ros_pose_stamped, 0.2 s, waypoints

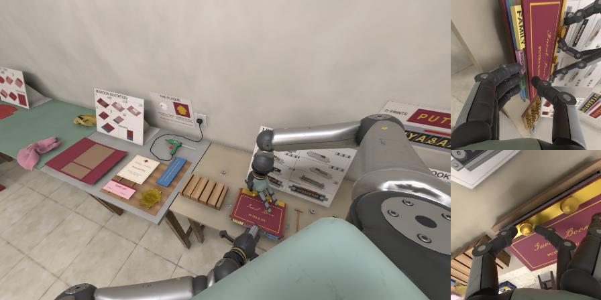R 395 -321 83, 0 -1 -100, -97 -25 0, 28, tips 0 -24 145, 23 102 129, 0 22 146, -23 102 129. L 258 -231 67, 37 -72 -58, 26 -52 81, 16, tips 0 18 144, 23 -16 147, 0 -16 147, -23 -16 146. Base. Head -26 46. Camera 125 -37 755, 62 -30 -72, -44 -90 0
right_pose: {position: {x: 0.3950, y: -0.3211, z: 0.0829}, orientation: {x: 0.792, y: -0.611, z: 0.002, w: 0.002}}
right_gripper: {position: 0.0278}
right_thumb: {thumb_x: 0.0000, thumb_y: -0.0235, thumb_z: 0.1449}
right_index: {index_x: 0.0230, index_y: 0.1023, index_z: 0.1293}
right_middle: {middle_x: 0.0000, middle_y: 0.0220, middle_z: 0.1464}
right_ring: {ring_x: -0.0230, ring_y: 0.1025, ring_z: 0.1292}
left_pose: {position: {x: 0.2577, y: -0.2310, z: 0.0667}, orientation: {x: 0.866, y: 0.205, z: 0.110, w: 0.443}}
left_gripper: {position: 0.0162}
left_thumb: {thumb_x: 0.0000, thumb_y: 0.0178, thumb_z: 0.1444}
left_index: {index_x: 0.0230, index_y: -0.0157, index_z: 0.1466}
left_middle: {middle_x: 0.0000, middle_y: -0.0161, middle_z: 0.1465}
left_ring: {ring_x: -0.0230, ring_y: -0.0159, ring_z: 0.1463}
base: {forward: 0.0000, left: 0.0000, turn_left: 0.000}
head: {pan: -0.453, tilt: 0.807}

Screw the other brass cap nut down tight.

right_pose: {position: {x: 0.3951, y: -0.3214, z: 0.0826}, orientation: {x: 0.911, y: -0.413, z: 0.002, w: 0.001}}
right_gripper: {position: 0.0283}
right_thumb: {thumb_x: 0.0000, thumb_y: -0.0234, thumb_z: 0.1450}
right_index: {index_x: 0.0230, index_y: 0.1026, index_z: 0.1291}
right_middle: {middle_x: 0.0000, middle_y: 0.0218, middle_z: 0.1467}
right_ring: {ring_x: -0.0230, ring_y: 0.1024, ring_z: 0.1293}
left_pose: {position: {x: 0.2588, y: -0.2321, z: 0.0670}, orientation: {x: 0.866, y: 0.204, z: 0.110, w: 0.444}}
left_gripper: {position: 0.0165}
left_thumb: {thumb_x: 0.0000, thumb_y: 0.0187, thumb_z: 0.1443}
left_index: {index_x: 0.0230, index_y: -0.0087, index_z: 0.1442}
left_middle: {middle_x: 0.0000, middle_y: -0.0167, middle_z: 0.1464}
left_ring: {ring_x: -0.0230, ring_y: -0.0160, ring_z: 0.1461}
base: {forward: -0.0001, left: -0.0001, turn_left: 0.000}
head: {pan: -0.452, tilt: 0.808}
